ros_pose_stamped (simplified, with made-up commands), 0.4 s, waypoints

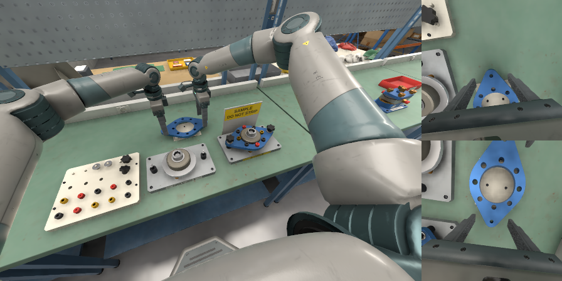R 712 -177 44, 0 0 -100, 100 0 0, 92. L 714 22 43, 0 0 -100, 100 0 0, 92. Base. Camera 132 -26 528, 63 -22 -74, -33 -95 0
right_pose: {position: {x: 0.7121, y: -0.1772, z: 0.0436}, orientation: {x: -0.707, y: -0.708, z: 0.000, w: 0.001}}
right_gripper: {position: 0.0924}
left_pose: {position: {x: 0.7142, y: 0.0216, z: 0.0428}, orientation: {x: -0.707, y: -0.708, z: 0.000, w: 0.000}}
left_gripper: {position: 0.0917}
base: {forward: 0.0000, left: 0.0000, turn_left: 0.000}

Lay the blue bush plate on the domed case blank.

right_pose: {position: {x: 0.7121, y: -0.1792, z: 0.0219}, orientation: {x: -0.707, y: -0.708, z: 0.000, w: 0.001}}
right_gripper: {position: 0.0854}
left_pose: {position: {x: 0.7129, y: 0.0218, z: 0.0221}, orientation: {x: -0.706, y: -0.709, z: 0.001, w: 0.001}}
left_gripper: {position: 0.0847}
base: {forward: 0.0000, left: 0.0004, turn_left: 0.000}
